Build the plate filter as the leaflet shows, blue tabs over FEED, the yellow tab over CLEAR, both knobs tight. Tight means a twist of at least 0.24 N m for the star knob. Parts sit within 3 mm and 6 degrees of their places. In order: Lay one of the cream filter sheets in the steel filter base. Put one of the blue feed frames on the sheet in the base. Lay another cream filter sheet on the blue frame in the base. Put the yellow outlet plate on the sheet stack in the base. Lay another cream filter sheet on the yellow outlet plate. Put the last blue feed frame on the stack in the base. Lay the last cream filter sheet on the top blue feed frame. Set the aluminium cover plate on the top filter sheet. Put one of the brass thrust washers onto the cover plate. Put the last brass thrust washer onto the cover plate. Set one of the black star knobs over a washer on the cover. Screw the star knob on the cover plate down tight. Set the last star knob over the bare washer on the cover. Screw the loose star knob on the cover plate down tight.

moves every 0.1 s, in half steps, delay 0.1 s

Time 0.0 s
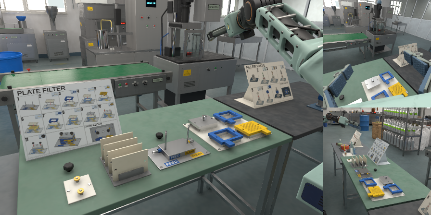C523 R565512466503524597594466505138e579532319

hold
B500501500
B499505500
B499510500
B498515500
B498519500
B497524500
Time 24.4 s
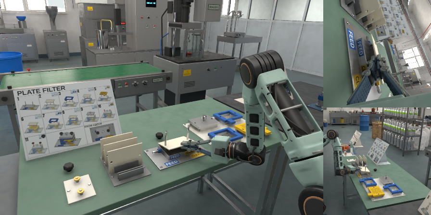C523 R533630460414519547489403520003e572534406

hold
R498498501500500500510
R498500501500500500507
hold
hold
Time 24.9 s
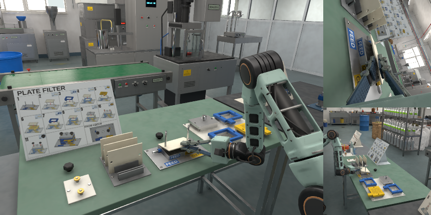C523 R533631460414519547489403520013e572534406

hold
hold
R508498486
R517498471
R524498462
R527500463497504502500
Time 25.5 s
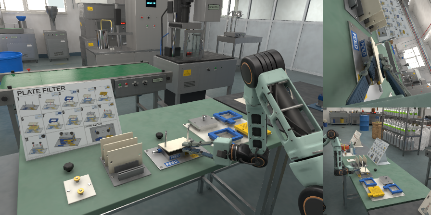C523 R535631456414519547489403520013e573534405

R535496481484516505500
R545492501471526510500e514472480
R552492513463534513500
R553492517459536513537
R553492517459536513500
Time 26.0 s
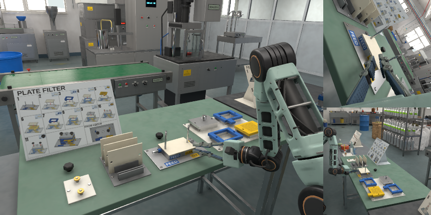C523 R547629454424525560503410542013e577528401

R554492519458538511500
R554492519458538511500
R553492517461538512500
R554492516461540512500
R554492516458538511500
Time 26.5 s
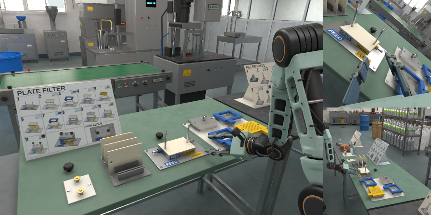C523 R561627459443542571534434567050e583515387

R554492516458538511500
R553492517458538511500
R550492517459538513500
R550492517459538513500
R549494515462534511500
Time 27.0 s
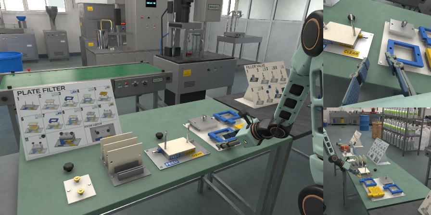C523 R576625463461564566565468569050e590507371

R546492514466532509500
R542492515467532508500
R539494514468530510500
R534496510473524509500
R524498504481518504500
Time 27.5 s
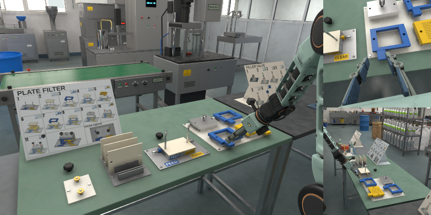C523 R588622467472580553585494553050e593505368

R513500502489510502500
hold
R503500501498502501500
hold
hold
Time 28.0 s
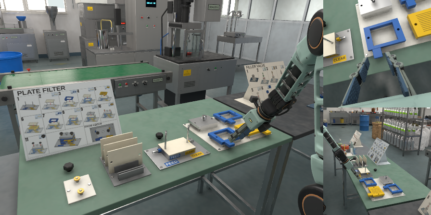C523 R591622468474583549588500547050e592506369

R495516508
R490530518
R489542525499500498500
R489542525
R489536521
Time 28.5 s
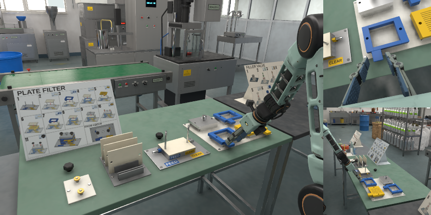C523 R589629472474583549588499547050e590508376

R493526516500500500500
R496512509
R499504503
hold
R499500498500500500460
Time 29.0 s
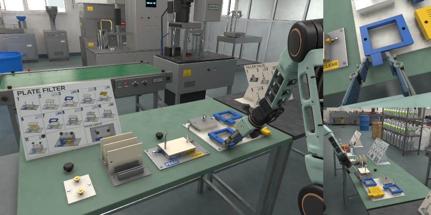C523 R587634475474584549588499547050e589512382

R500500500500500500460
R500500500500500500460
R500500500500500500460
hold
hold
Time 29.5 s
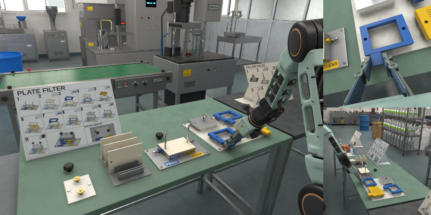C523 R587634475475584549588499547031e589512382

hold
hold
R500480500
R495456499
R475432489
R450418479
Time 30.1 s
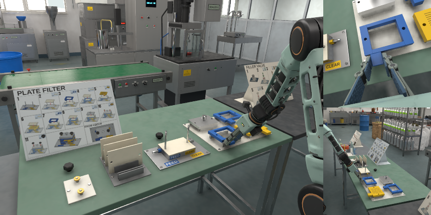C523 R587629475475584548588499547031e589510379

R430418470498500501500
R417428463
R409438461498498501500
R402444458498498501500
R401456457497500502500
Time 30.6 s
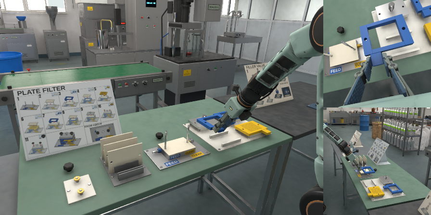C523 R568609466474584548588500547031e588503359

R396468455
R393482455498500501500
R396492455498500501500
R424498467
R453502480498500504500
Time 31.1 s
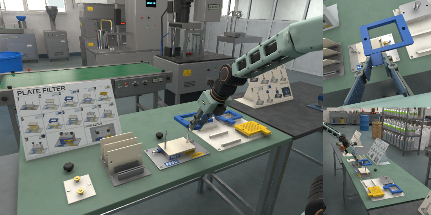C523 R539602455474585546588501547031e588502351

R470506485e478502495
R471506487e468502489
R465506484e467504487
R468504486e473504490
R475506489e477504493
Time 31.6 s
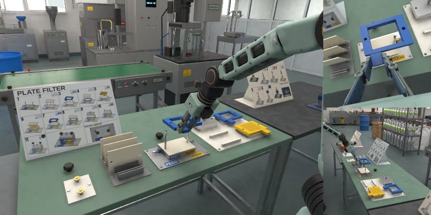C523 R529603450473585545588503547031e582502349

R483504491
hold
hold
R500498500
R500500500
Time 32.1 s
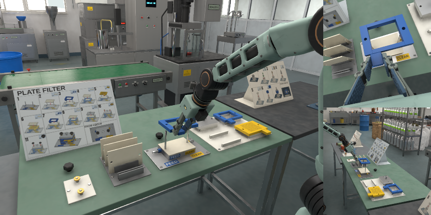C523 R525604448473585545588503547031e579503348

R500508500498500501500
R499518503
R499522503
R500520500e479506501
R502514499
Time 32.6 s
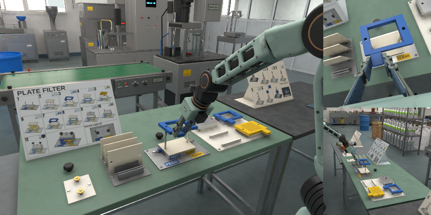C523 R525607449472586544588504547031e577503349

R500512500
hold
R500502500
hold
hold
R500508500499500498500
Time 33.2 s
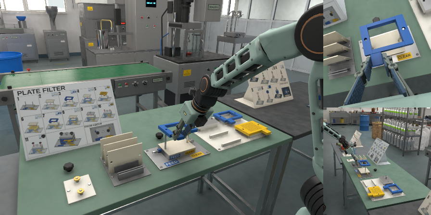C523 R525610449472585544588504547031e574504349

R501516502
R501518502
R503514501
R503510501
R501504502
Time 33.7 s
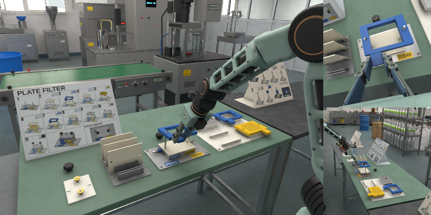C523 R525613449473586543588504548031e572505350

hold
hold
R500518500506502499500
R499540498512502497500e474508499
R499558498510502497500
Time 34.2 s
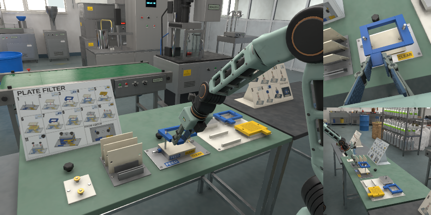C523 R525616449473585546588502547031e571505350

R502564499
R503556501502500499500
R502540499
R502520499
hold
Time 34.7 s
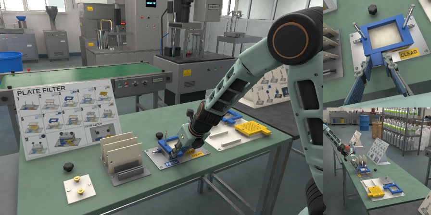C523 R525630448475583549588499547031e567508358

hold
hold
R502500499500500500515
hold
R500500500
hold
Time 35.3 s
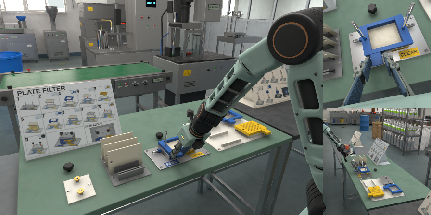C523 R525631448475584549588499547043e568508359

hold
hold
R505482490
R508462479500498500500
R491446473500480500500
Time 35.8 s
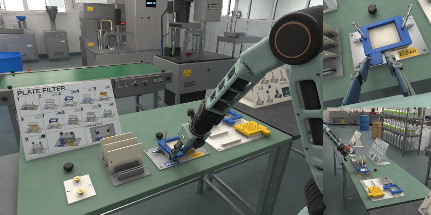C523 R525628447474583549588499547046e568507357

R469442479500462500500
R453446491500450500500
R441456496500442500482
R433460498498438501500
R435464497498438501500
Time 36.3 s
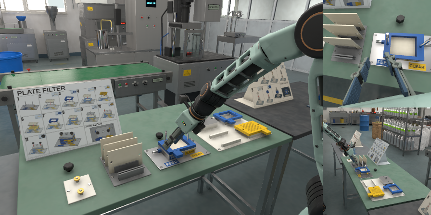C523 R515614443457584534561499579041e577504354

R435472497501440502500
R435478497501440502500
R438484498499440503500
R439488499499438503500
R441496498500440500500
